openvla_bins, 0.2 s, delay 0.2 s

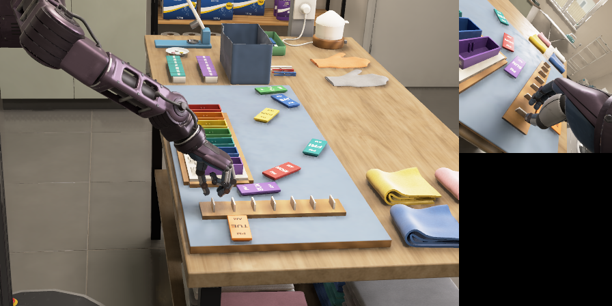R -32 75 1547, -6 91 41, 99 -1 15, 14, tips 13 26 105, 20 52 105, 5 53 105, -8 34 56, -18 33 50. Base. Camera 773, 5 -91 -41

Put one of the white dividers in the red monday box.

128 137 133 129 128 127 45 128 128 128 128 128 128 128 128 128 128 128 128 128 128 128 128 128 128
